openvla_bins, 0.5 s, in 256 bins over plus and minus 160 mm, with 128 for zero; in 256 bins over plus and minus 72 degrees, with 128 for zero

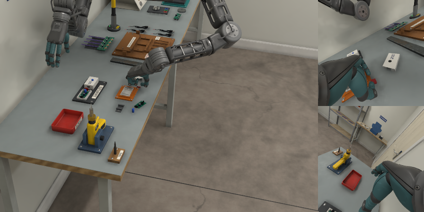R -379 -191 1690, -4 82 57, -22 55 -80, 96, tips 15 -12 123, 21 106 124, 4 106 125, -13 107 122. L -95 -92 1959, 0 71 71, 95 22 -23, 12, tips 17 -28 106, 18 -66 108, 7 -43 74, -10 -40 66. Base. Camera 1869, 4 -82 -57

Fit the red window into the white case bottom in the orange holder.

128 128 128 128 128 128 255 128 128 128 128 128 128 128 128 128 128 128 128 128 137 136 130 128 128 31 128 128 128 128 128 128 128 128 128 128 128 128 128 128 128
